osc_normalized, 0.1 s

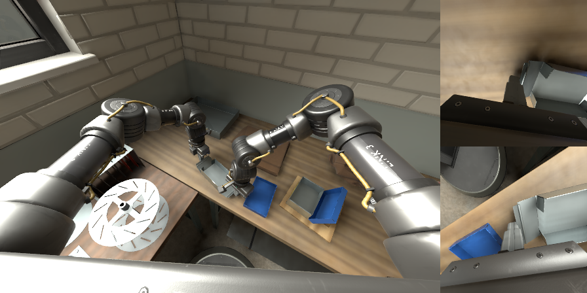R 413 -57 787, 3 2 -100, 70 72 3, 0. L 593 129 789, -2 -3 -100, -70 -72 4, 0. Base. Head 3 49. Camera 128 4 1425, 66 3 -75, 5 -100 0

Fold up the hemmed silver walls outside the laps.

[0.025, 0.026, 0.026, -0.016, 0.016, -0.010, 1.00, -0.020, -0.021, 0.027, 0.014, -0.003, -0.005, 1.00, 0.000, 0.000, 0.000, 0.000, 0.000]
